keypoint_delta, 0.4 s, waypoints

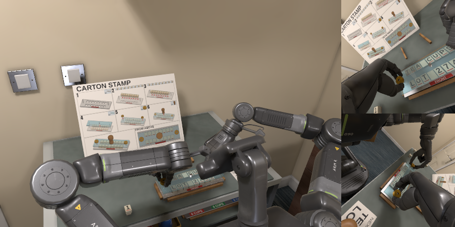R 190 665 731, -1 100 -1, -83 -1 -55, 16, tips 16 31 124, 24 61 125, 5 63 125, -10 40 60, -21 40 54. L 1 663 654, -1 100 2, 44 2 -90, 16, tips 16 -31 124, 24 -62 126, 5 -62 125, -10 -40 60, -21 -40 54. Base. Camera 723, 2 52 85, 100 -4 0

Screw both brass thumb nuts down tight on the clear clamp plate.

R499500499491499479509499527t502522492i498488496m500488495r500501497l500501498 L497500500482500512527500488t501478492i498511496m500510496r500499497l500499498 B500500500
